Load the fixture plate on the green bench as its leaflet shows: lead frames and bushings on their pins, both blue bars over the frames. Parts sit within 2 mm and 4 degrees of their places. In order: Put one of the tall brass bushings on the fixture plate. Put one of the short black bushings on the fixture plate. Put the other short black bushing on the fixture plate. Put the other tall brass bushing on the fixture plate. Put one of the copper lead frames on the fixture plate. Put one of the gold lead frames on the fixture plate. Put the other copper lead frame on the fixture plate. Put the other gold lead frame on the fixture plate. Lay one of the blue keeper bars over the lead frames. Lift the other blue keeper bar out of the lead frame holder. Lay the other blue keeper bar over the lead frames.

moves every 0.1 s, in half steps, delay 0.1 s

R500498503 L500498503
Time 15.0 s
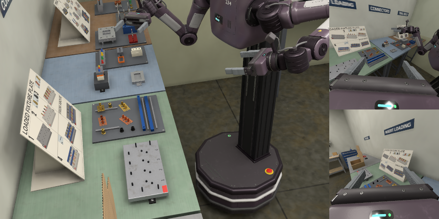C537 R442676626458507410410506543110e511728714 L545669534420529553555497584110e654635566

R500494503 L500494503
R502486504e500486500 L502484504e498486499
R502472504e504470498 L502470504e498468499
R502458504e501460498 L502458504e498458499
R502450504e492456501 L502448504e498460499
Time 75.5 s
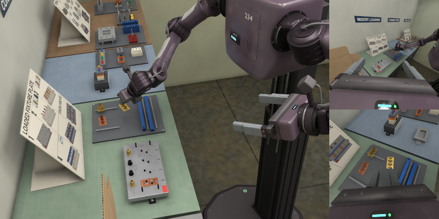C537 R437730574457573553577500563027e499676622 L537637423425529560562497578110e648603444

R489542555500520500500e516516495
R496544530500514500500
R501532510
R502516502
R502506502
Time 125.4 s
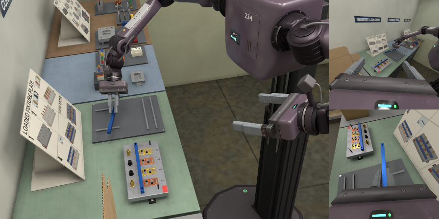C537 R430731549497568427400500503012e486639635 L537637423425529560562497578110e648603444

R559498417498492500500
R557496417500492500500
R559498417500492500500
R559498419500492500500
R559498419498492500500
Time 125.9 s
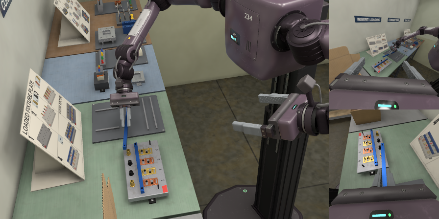C537 R445731525503568426400500495012e482641629 L536637423425529560562497578110e648603444

R557498417498492500500
R557498419500492500500
R557498419500492500500
R557500419500492500500
R557502421500492500500
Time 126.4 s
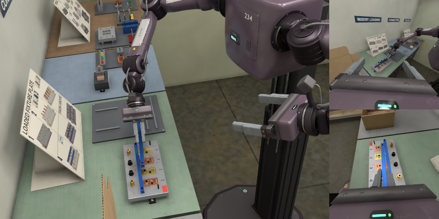C537 R461731502509567427401500488012e477647618 L536637422425529560562497578110e648603444

R548506433500494500500
R537512448e489514451
R524516471498498502500
R511516491
R504512502
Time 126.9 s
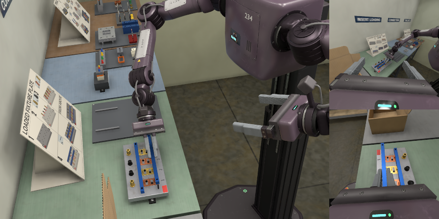C537 R471734487512567427401500483012e473651605 L537637422425529560562497578110e648603444

hold
hold
hold
hold
hold
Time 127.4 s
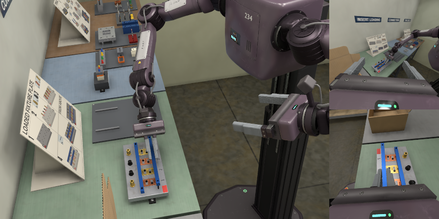C537 R471735487512567427401500483012e473653604 L537637422425529560562497578110e648603444

hold
R500500504
R500504504502500498500
R502506504
R502506502
R502508504
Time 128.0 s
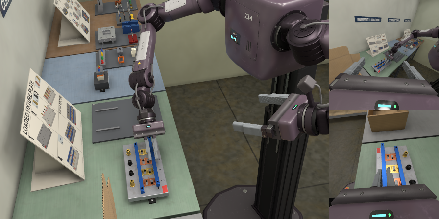C537 R471737487513568428401501483012e473653603 L537637422425529560562497578110e648603444

R500508504
R500508502
R502506502
R502506502
R502508502
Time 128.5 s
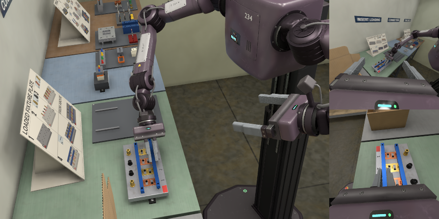C537 R471739487513568428401501483012e474654603 L537637422425529560562497578110e648603444

R502508502
R502508502
R500506502
R500504502
R502502502
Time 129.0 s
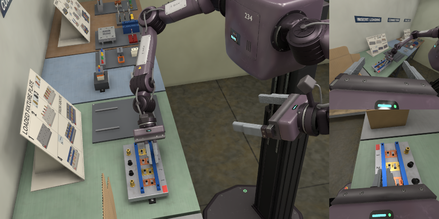C537 R471742487513568428401501483012e474655602 L537637422425529560562497578110e648603444

hold
hold
R502500502500500500510
hold
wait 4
R500488506
